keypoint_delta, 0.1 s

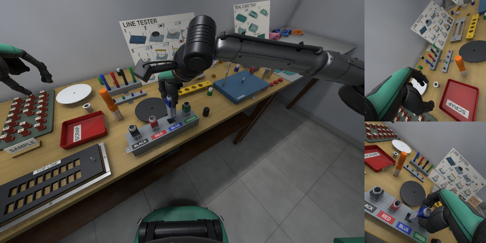R -38 276 307, 0 100 -1, -54 1 84, 21, tips 15 28 124, 24 64 125, 6 64 125, -10 43 56, -22 42 51. L -430 215 309, 0 100 0, -17 0 -99, 47, tips 15 -16 125, 24 -78 126, 7 -78 126, -10 -40 66, -22 -39 60. Base. Camera 422, 0 78 62, 100 -1 0

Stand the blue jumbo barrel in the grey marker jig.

R499511497490499513506499489t501518495i499491497m500491497r500499500l500500500 L500500500t500500500i500500500m500500500r500500500l500500500 B500500500
